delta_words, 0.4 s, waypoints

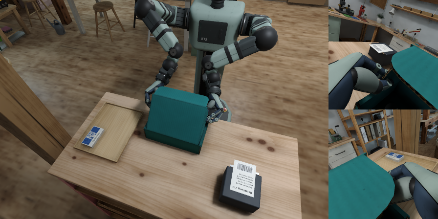R -81 659 550, 11 52 -85, -99 6 -10, 4, tips 15 31 104, 17 48 106, 5 46 107, -10 37 101. L 138 660 472, -65 34 -68, -73 -2 69, 0, tips 13 -31 104, 19 -43 106, 4 -43 103, -10 -38 101. Base. Camera 773, -4 78 63, 100 5 0

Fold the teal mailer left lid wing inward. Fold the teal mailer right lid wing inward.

R right 2 down 2 tipright 1 open 13t499492500i500508499m500510499r500510501 L left 2 down 2 tipaway 1 open 1t504484494i498513494m500504498r500500500 B500500500
